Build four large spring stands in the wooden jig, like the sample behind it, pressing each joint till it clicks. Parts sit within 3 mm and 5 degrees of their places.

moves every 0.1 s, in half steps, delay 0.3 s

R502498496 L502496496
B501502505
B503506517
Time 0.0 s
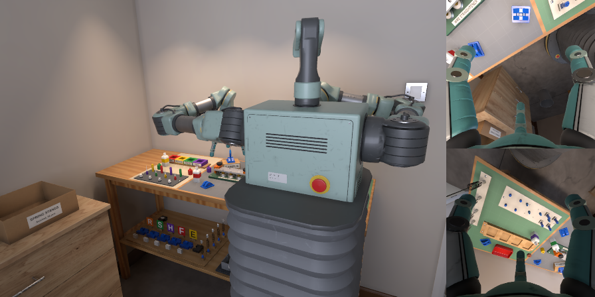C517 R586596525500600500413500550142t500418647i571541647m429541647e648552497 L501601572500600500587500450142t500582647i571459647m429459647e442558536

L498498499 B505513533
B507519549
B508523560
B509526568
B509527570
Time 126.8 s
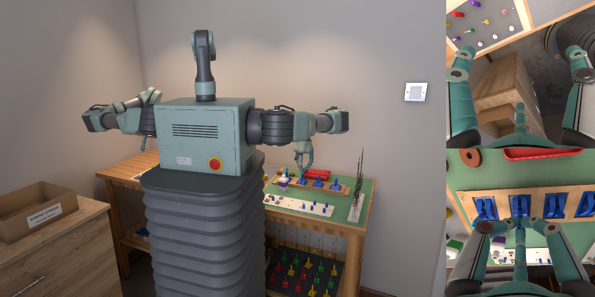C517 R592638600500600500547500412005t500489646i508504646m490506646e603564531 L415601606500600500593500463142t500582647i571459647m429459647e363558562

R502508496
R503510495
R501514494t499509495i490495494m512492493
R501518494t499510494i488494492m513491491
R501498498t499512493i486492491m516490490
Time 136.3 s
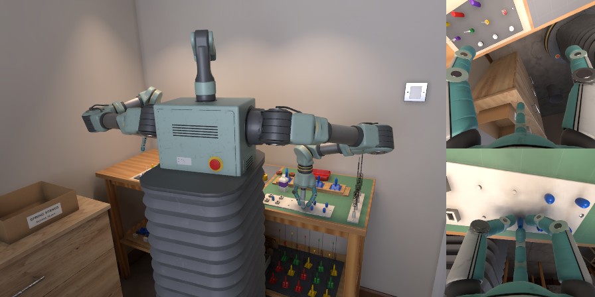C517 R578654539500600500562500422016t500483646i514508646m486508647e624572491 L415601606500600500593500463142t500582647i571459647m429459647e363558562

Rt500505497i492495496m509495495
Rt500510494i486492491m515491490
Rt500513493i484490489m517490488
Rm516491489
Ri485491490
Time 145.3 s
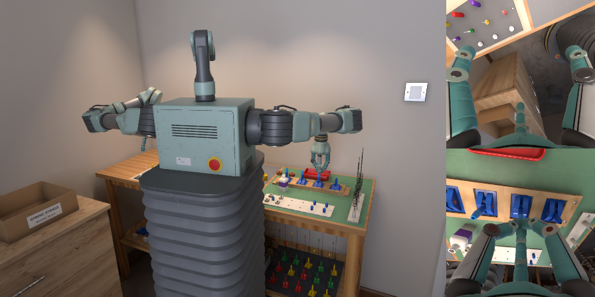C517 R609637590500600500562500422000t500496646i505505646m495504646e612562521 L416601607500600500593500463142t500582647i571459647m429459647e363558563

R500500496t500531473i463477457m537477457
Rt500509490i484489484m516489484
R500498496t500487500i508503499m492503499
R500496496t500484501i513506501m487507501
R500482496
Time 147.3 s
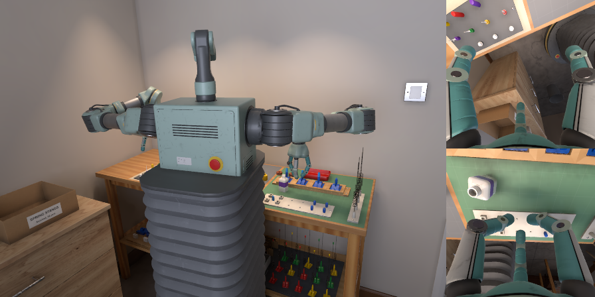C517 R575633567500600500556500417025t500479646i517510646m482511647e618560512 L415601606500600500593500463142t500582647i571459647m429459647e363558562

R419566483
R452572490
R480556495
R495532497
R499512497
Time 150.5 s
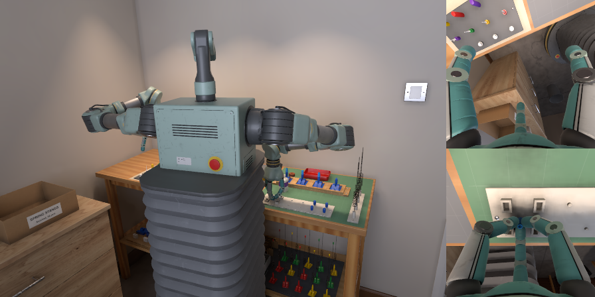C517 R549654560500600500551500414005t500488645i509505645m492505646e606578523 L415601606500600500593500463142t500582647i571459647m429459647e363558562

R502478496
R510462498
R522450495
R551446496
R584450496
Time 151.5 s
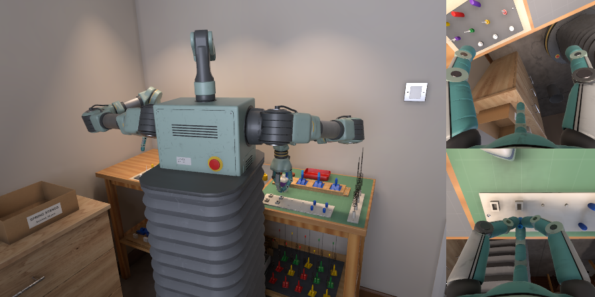C517 R560644560500600500551500414005t500489645i509505645m492505646e614570516 L415601606500600500593500463142t500582647i571459647m429459647e363558562

R634472527
R631474533500502500500
R631474537
R628476542
R628478547501502498500
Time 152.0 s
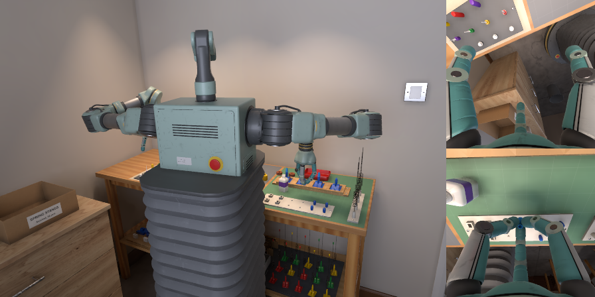C517 R587638564500600500550500413005t500489645i509505645m492505646e621562504 L415601606500600500593500463142t500582647i571459647m429459647e363558562

R621480552501502498500
R614486553
R593498547501502498500
R566516534
R537522520
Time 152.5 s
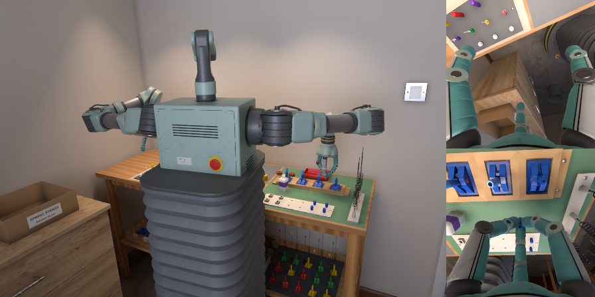C517 R613634573500600500549500413005t500489645i509505645m492505646e621559504 L415601606500600500593500463142t500582647i571459647m429459647e363558562

R518518509
hold
hold
hold
hold
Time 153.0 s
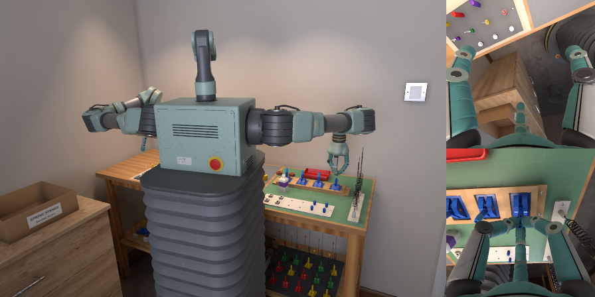C517 R627636580500600500548500412005t500489645i509505645m492505646e618561512 L415601606500600500593500463142t500582647i571459647m429459647e363558562

R498500499
R496504498
R497508496501500503500i485491490m515491490
R497512496
R500512496
R499512497500500500500
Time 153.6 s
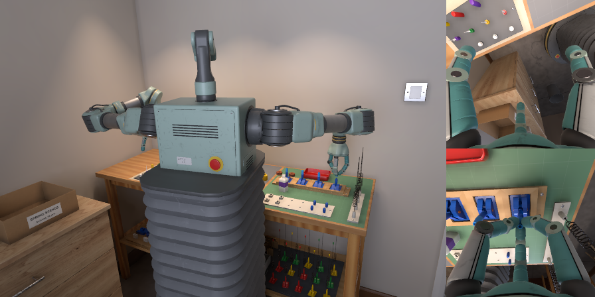C517 R627637581501600500548500412005t500489645i509505645m492505646e618561512 L415601606500600500593500463142t500582647i571459647m429459647e363558562

R499510497
R499508497
R502508496
R502510496
R501514494
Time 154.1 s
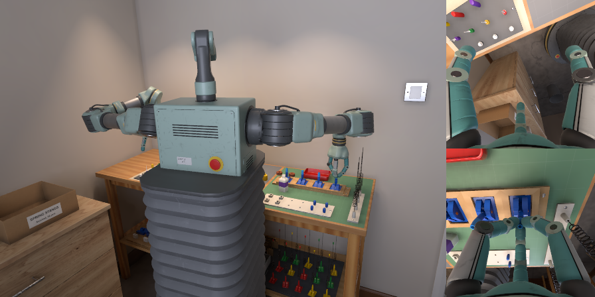C517 R626640580500600500548500412005t500489645i509505645m492505646e617563512 L415601606500600500593500463142t500582647i571459647m429459647e363558562

R501518494
R501498498
hold
R501498498
hold
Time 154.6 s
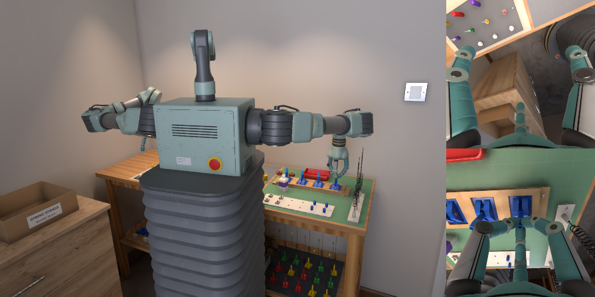C517 R626641580500600501548501412004t500489645i509505645m492505645e617563512 L415601606500600500593500463142t500582647i571459647m429459647e363558562

hold
hold
R500498496t500508496i491494495m509495495
Rt500501499i498499499m502499499
R499496497t500499500i501501500m499501500
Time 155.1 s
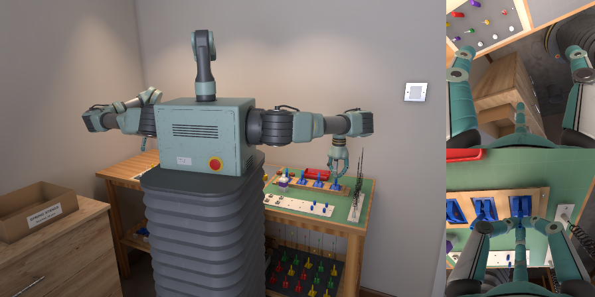C517 R627640580500600500548500412004t500489645i509505645m492505646e617563512 L415601606500600500593500463142t500582647i571459647m429459647e363558562

R499494497t500497500i502501500m498501500
R499486497t500497500i503502500m497502500
R501478498t500494500i505503500m493504500
R501468498i506504500m493504500
R501466498t500495501i505503501
R501474498m497502501
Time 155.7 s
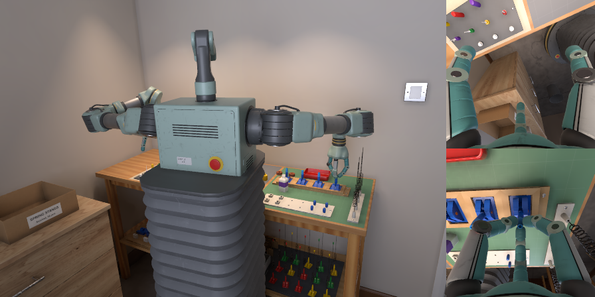C517 R626640580500600500548500412010t500486646i511506646m489506646e617563512 L415601606500600500593500463142t500582647i571459647m429459647e363558562

Ri502501501
R499494497
hold
hold
Rt500505500i496498500m505497500
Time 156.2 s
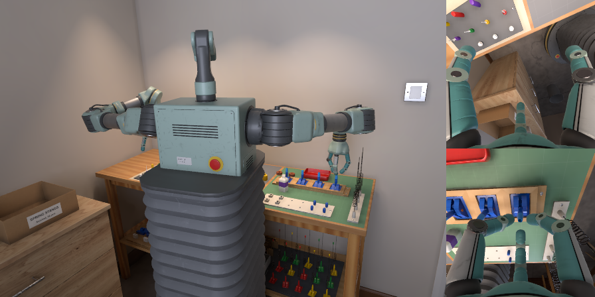C517 R627635581500600500548500412024t500480646i517510646m482510647e618560512 L415601606500600500593500463142t500582647i571459647m429459647e363558562

R497496496
Rt500505500i495498500m505497500
Rt500505500i495497500m505497500
Rt500505500i495497500m505497500
Rt500505500i495497500m505497500
R499500497t500505500i495497500m505497500
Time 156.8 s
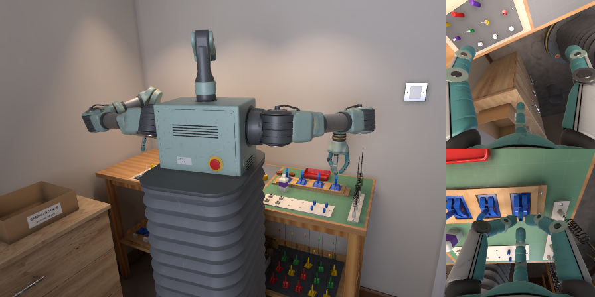C517 R626635581500600500548500412016t500484647i514508647m486508647e618560512 L415601606500600500593500463142t500582647i571459647m429459647e363558562

R499506497t500505500i495497500m505497500
R499510497t500505500i495497499m505497499
R499510497t500502499i497498498m504498498
R499510497t500504498i494496497m507496496
R499508497t500505497
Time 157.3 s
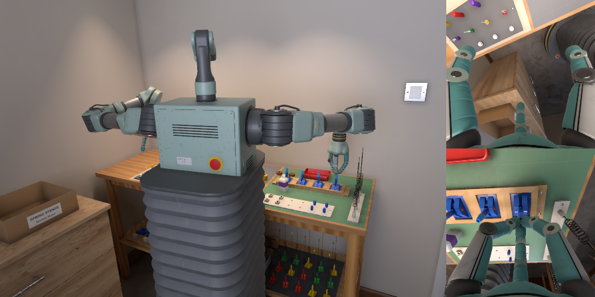C517 R626635580500600500548500412001t500492647i508504647m493504648e618560512 L415601606500600500593500463142t500582647i571459647m429459647e363558562

R501510498t500505498
R502512496t500507497i491495495m509495495
R500518496
R501522494m510494494
R501526494m509495495
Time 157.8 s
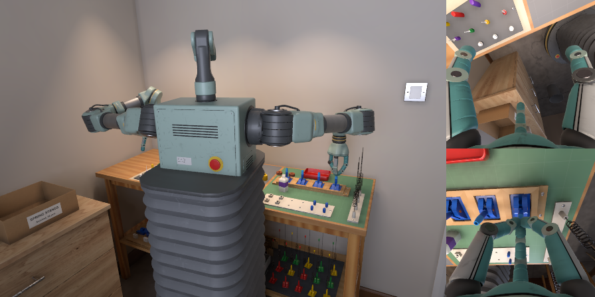C517 R626637580500600500548500412000t500492647i507504647m494504647e618561512 L415601606500600500593500463142t500582647i571459647m429459647e363558562

R502530492
R502534492
R502538492
R503542490
R504502500500500500500
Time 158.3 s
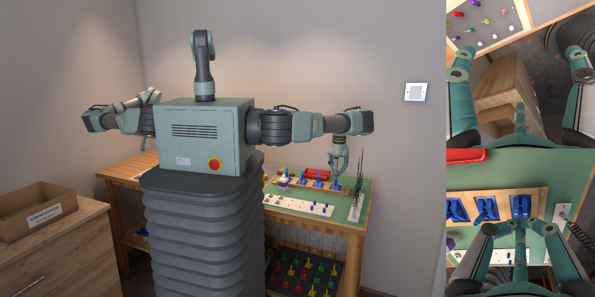C517 R627637581500600501548501412000t500493647i506503646m494503647e618562512 L415601606500600500593500463142t500582647i571459647m429459647e363558562

hold
hold
hold
Rt500506497i491495495m511494494
R500504496t500507496m512493493
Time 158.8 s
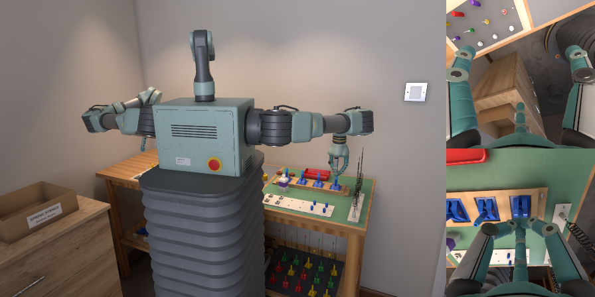C517 R627637581500600502548501412000t500494646i506503646m493504647e617562512 L415601606500600500593500463142t500582647i571459647m429459647e363558563

Rt500508496i489494494m513493493
Rt500505496i493496495m509495494
R501502498t500495499i503501498m498501498
R501500498t500486500i512507500m489506499
R501498498t500485501i514508501m487508500
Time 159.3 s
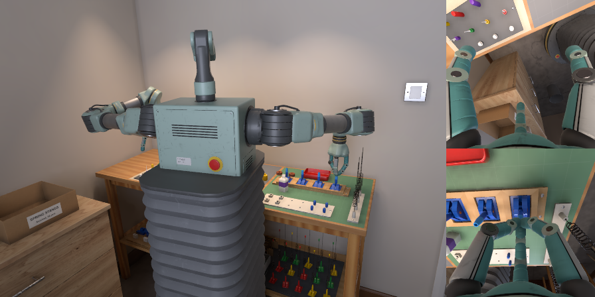C517 R627637581500600502548501412000t500493647i506504647m494504647e618561512 L415601606500600500593500463142t500582647i571459647m429459647e363558562

R502484496m486508501
R500466496m492505501
R491456487500506500500m497502500
R480458477500516500500
R458478453500536500500m501499500
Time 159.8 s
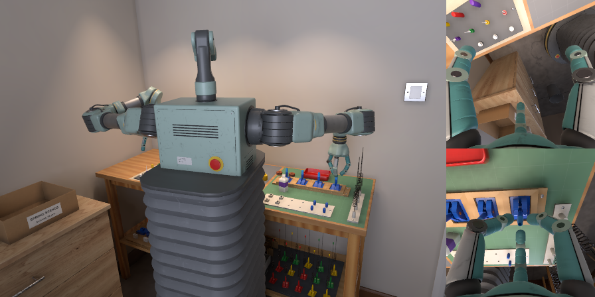C517 R627637581500600501548501412028t500478647i519511647m481511646e618561512 L415601607500600500593500463142t500582647i571459647m429459647e363558562

R436500431499556502500
R418522413501572503500
R408534406501580503500
R407540404501582503500
R406542405501582503500
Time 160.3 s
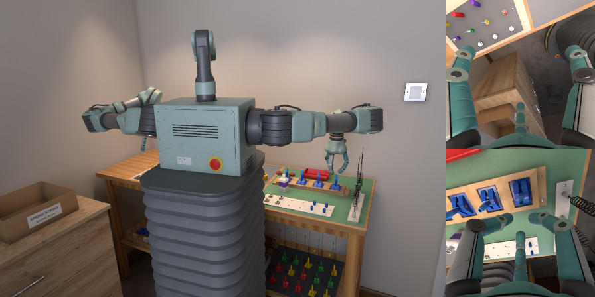C517 R622632575501600501533501406030t500477647i520512647m480512646e621558505 L415601606500600500593500463142t500582647i571459647m429459647e363558562

R409544404499582502500
R409548407499580502500
R426550424499566502500
R447550445499548502500
R471538468499528502500
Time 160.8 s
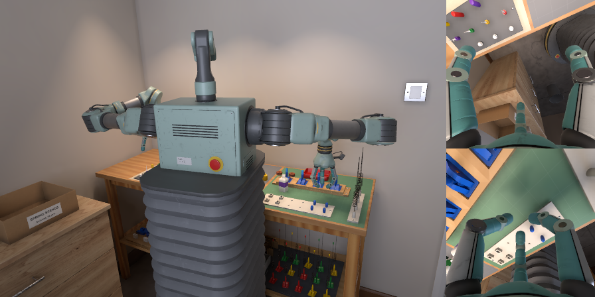C517 R601641555501600502473502404030t500477647i520512647m480511647e626564490 L415601606500600500593500463142t500582647i571459647m429459647e363558562

R486524484
hold
hold
hold
R498510495
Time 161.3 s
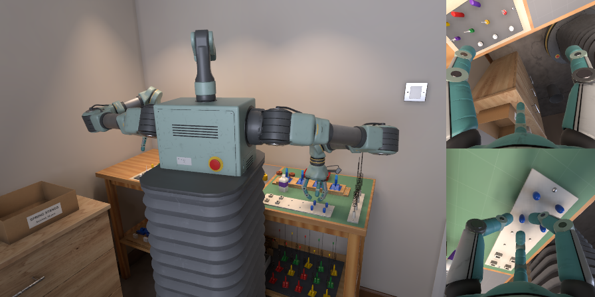C517 R592649546500600501448501415030t500477647i520512647m480511647e625571486 L415601606500600500593500463142t500582647i571459647m429459647e363558562

R496522494
R498530495
R500528496498500499500
R499518497
hold
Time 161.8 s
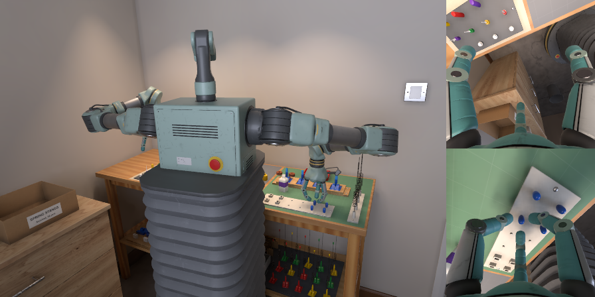C517 R592652546500600501448501415030t500477647i520512647m480511647e625572486 L415601606500600500593500463142t500582647i571459647m429459647e363558562

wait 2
R501498498
hold
R501498498t500506500i495497500m504498500
hold
Rt500506500i495497500m504498500
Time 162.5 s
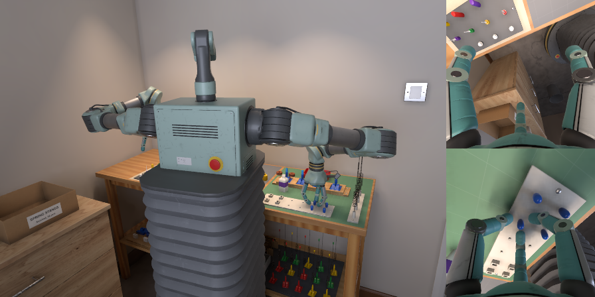C517 R592655545500600500448500415030t500477647i520512647m480511647e625574487 L415601606500600500593500463142t500582647i571459647m429459647e363558562

Rt500506500i495497500m505498500
Rt500506500i495497500m504498500
Rt500506500i495497500m504497500
Ri495497500m504497500
Rt500501500m504497500
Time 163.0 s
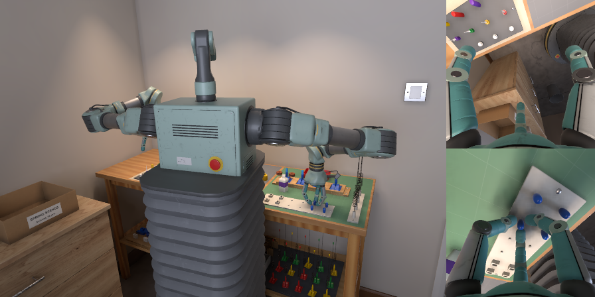C517 R592655545500600500448500415018t500484647i515509647m484509647e625574487 L415601606500600500593500463142t500582647i571459647m429459647e363558562

Rt500505497i494497496m505497497
Rt500509495i489494493m510495494
Rt500508496i491495494m508496495
Rt500508496i491495495m509495495
Rt500509495i489494493m511494493
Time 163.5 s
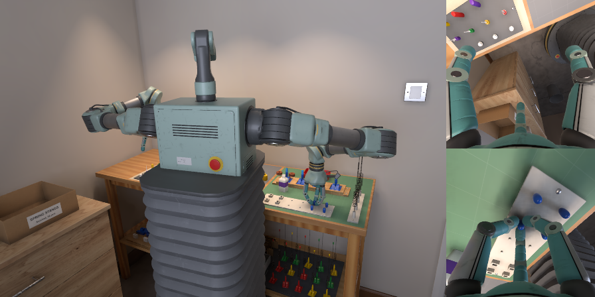C517 R592655545500600500448500415008t500489647i510506647m488506647e625574487 L415601606500600500593500463142t500582647i571459647m429459647e363558562

R499496497t500510495i488493493
R499486497
R499470497i488494493
R500446491
R504420478502502501500
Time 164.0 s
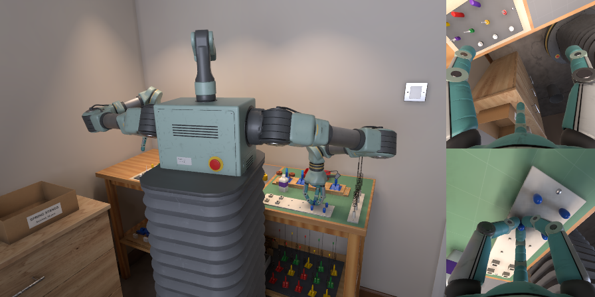C517 R592655545500600500448500415006t500490646i510505646m489506646e625574487 L415601606500600500593500463142t500582647i571459647m429459647e363558562

R513398460500504500500
R523386440500508500500
R533380427499508502500i487493492m512493493
R542380423499510502500t500511494i485492491m513492492
R550378424499510502500t500512494i484491490m515491491
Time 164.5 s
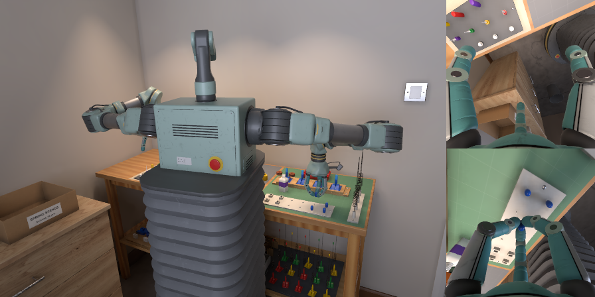C517 R593641542500600501447501415006t500490646i510505646m489507646e626568483 L415601606500600500593500463142t500582647i571459647m429459647e363558562

R557378428500510500500t500513493i483491489m516490490
R564378433500510500500
R568380438498510499500
R575382445498512499500
R581384453499512502500
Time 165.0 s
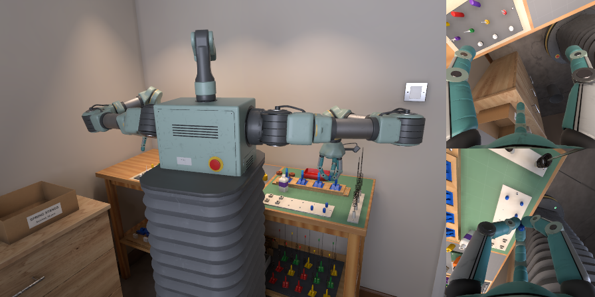C517 R601620529500600501442501419006t500491646i510505646m489506646e629556463 L415601606500600500593500463142t500582647i571459647m429459647e363558562

R576402462499510502500
R567434472500508500500
R546466482
R527486491t500510495i486493492m514492492
R511494496t500508496i488495494m511494494
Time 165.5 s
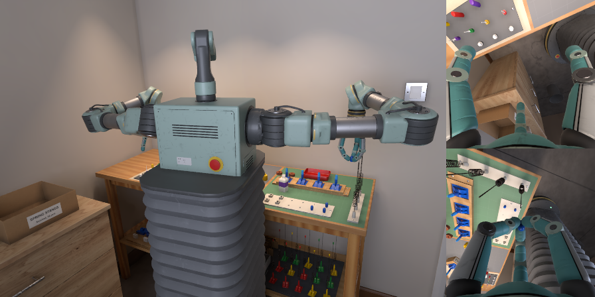C517 R618595517499600501435500424006t500491646i509505646m489506646e627550449 L415601606500600500593500463142t500582647i571459647m429459647e363558562

hold
Ri488495493
hold
hold
hold
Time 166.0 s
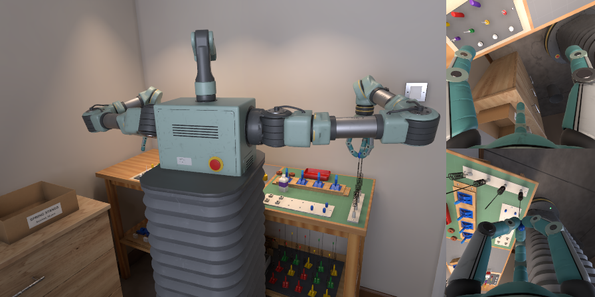C517 R622592516500600501434501425006t500491646i510506646m489506646e626550447 L415601606500600500593500463142t500582647i571459647m429459647e363558562

R498500499t500512493i483491489m516491490
R500504500t500513493i482491489m517490489
R499510502m518490489
R499512502499500502500i482491488
R499512502
R499512502
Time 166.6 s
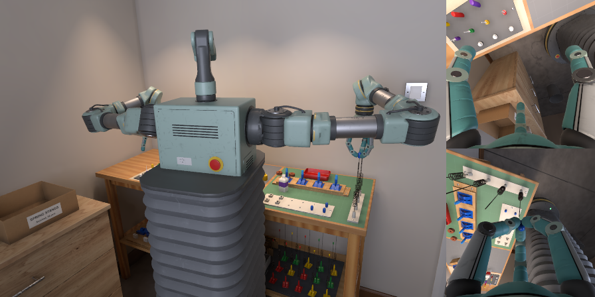C517 R622592516500600501434501425006t500491646i509505646m489506646e626550447 L415601606500600500593500463142t500582647i571459647m429459647e363558562

R499512502498500499500
R499514502
R500514500
R500514500
R499512497
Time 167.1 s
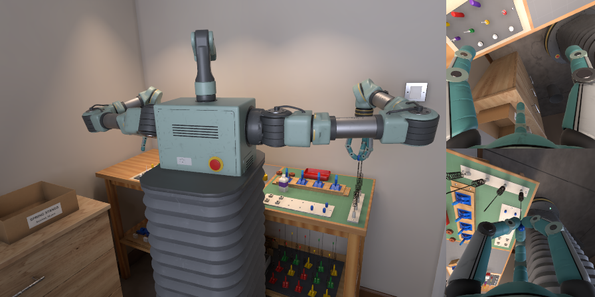C517 R622595517499600500434500425006t500491646i509505646m489506646e626550448 L415601606500600500593500463142t500582647i571459647m429459647e363558562

R499512497
R501510494
R502510492
R502512492
R501512494
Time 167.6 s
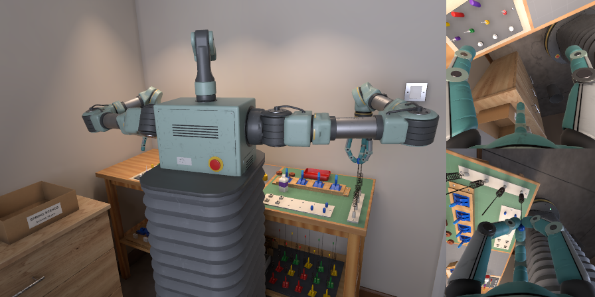C517 R623598517500600499434500425006t500491646i509505646m489506646e627551448 L415601606500600500593500463142t500582647i571459647m429459647e363558562

R500514496
R500516496t500515492i480490487m521489486
R502520496t500517490i478489485m523488484
R503524495t500518489i476488483m525487482
R503526495
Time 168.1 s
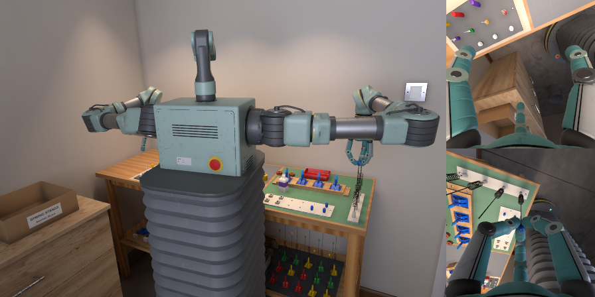C517 R623600516500600500434500425005t500491646i509505645m488506646e626551447 L415601606500600500593500463142t500582647i571459647m429459647e363558562

R503528493
R503522495i476490484
R501496498i479491485m522489485
R499480497
Ri479489484
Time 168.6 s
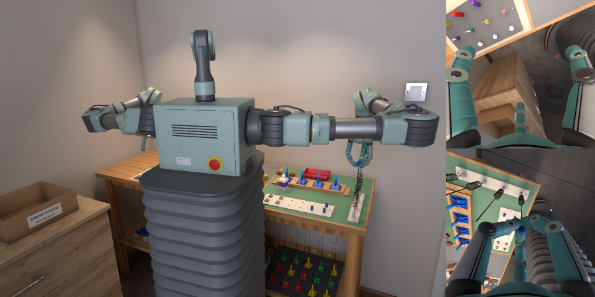C517 R623602516500600500434500425003t500493645i509503644m488505645e626552446 L415601606500600500593500463142t500582647i571459647m429459647e363558562

Rt500513492m520489485
hold
hold
R497490496t500513492i478490484m520490486
R497484496t500493503i502504502m498503503
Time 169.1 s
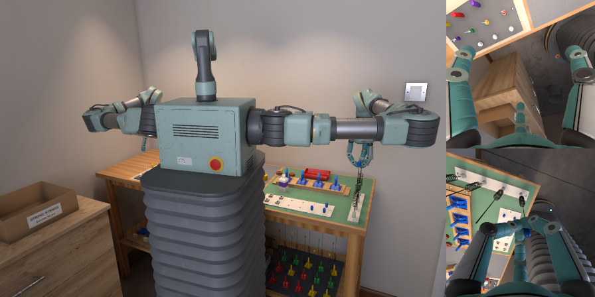C517 R623603516500600500434500425000t500496643i507502645m492503644e626552446 L416601606500600500593500463142t500582647i571459647m429459647e363558562

R497478496t500495502i500503501m498504502
R497474496t500496501i499502500m500503500
R497474496t500499500i497501499
R498476499t500506497i489497494m510497495
R498482499t500513492i481492487m518492488
Rt500517489i475489481m524489483
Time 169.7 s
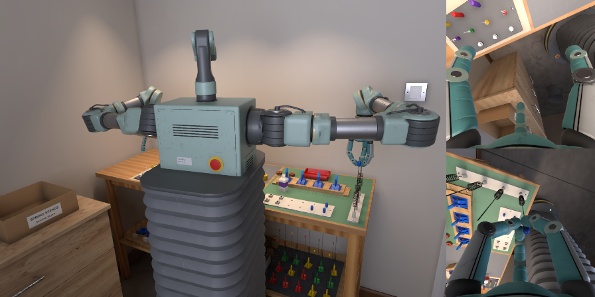C517 R623600516500600500434500425005t500491645i510503646m489504646e626551446 L416601606500600500593500463142t500582647i571459647m429459647e363558562

R497494496t500510494i484493489m514494490
Rt500503499i493497497m505498498
Rt500497502i501502501m498503502
Rt500497501m498503502
Rt500497500i501503500m498503501
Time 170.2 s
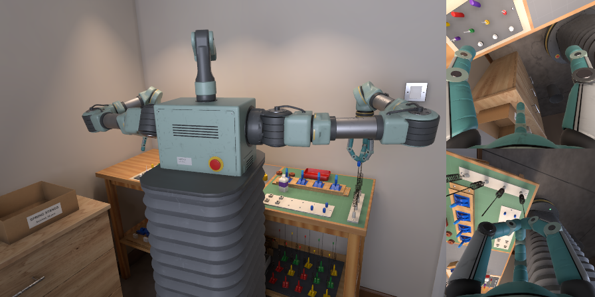C517 R623597516500600500434500425000t500494643i506503644m494503643e626551447 L415601606500600500593500463142t500582647i571459647m429459647e363558562

R499498497t500493501i505505501m495505502
Rt500489501i509507502m491507502
R499496497t500489501i510507502m491507502
R499494497t500493501m493505501
Rm497502501
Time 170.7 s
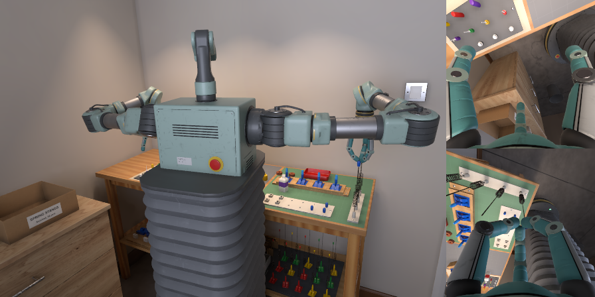C517 R623597516500600500434500425004t500489645i508505645m491504644e626551447 L415601606500600500593500463142t500582647i571459647m429459647e363558562

Ri501500500
Rt500501500
Rt500501500m500499500
Ri499499500m501499500
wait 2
R495510502t500505500i496497500m505497500
R491520505i496497500
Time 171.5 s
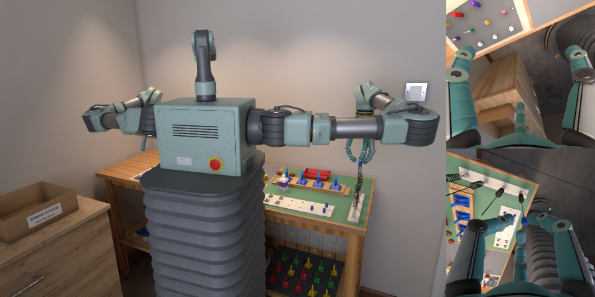C517 R623597516500600500434500425026t500479646i518511647m482511647e626551447 L415601606500600500593500463142t500582647i571459647m429459647e363558562

R492520503502500501500i495497500m505497500
Rt500505500i495497500m505497499
R496502498i495497499m505497499
Rt500505500i499500499m501500499
Rt500501499i496499498m504499498
Rt500504497i490496495m509496495
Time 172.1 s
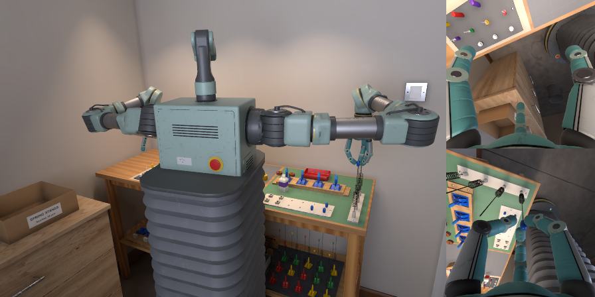C517 R622600517500600500434500425013t500485646i513507647m487507647e626551447 L415601606500600500593500463142t500582647i571459647m429459647e363558562

Rt500508495i484492491m516492491
Rt500510494i481490489m518491489
Ri482492489m518492489
hold
hold
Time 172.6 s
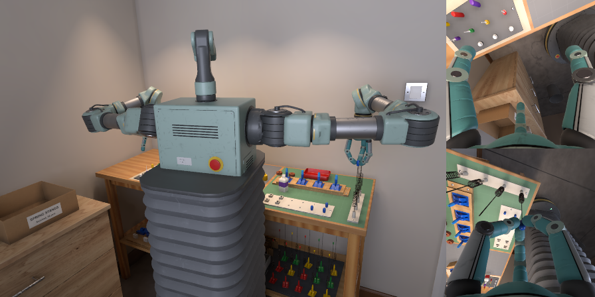C517 R622600517499600500434500425007t500490645i512505646m488505646e626551447 L415601606500600500593500463142t500582647i571459647m429459647e363558562

R501484498m518494490
R501468498
R498450499i482494490
R497440501
R489436513
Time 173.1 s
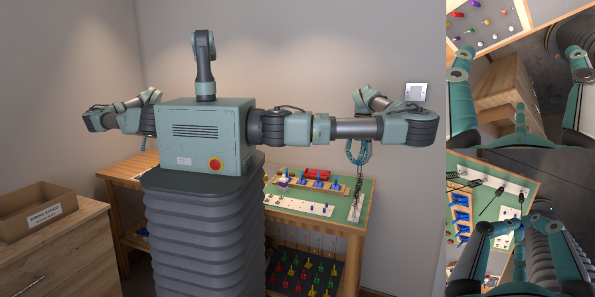C517 R622599517499600500434500425005t500491644i511504646m489503646e626551447 L415601606500600500593500463142t500582647i571459647m429459647e363558562

R483438530
R467446559
R453456588
R440464609
R436468618
